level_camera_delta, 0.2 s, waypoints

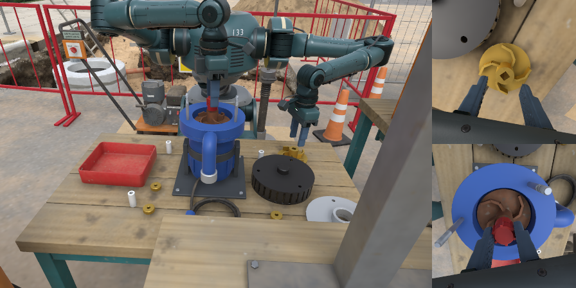R -1 287 677, 0 100 0, 23 0 -97, 30. L 281 461 779, 0 100 0, -22 0 98, 48. Base. Camera 1260, 1 53 85, 100 -3 0

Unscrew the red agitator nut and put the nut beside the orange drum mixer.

R500500500501440501470 B500500500
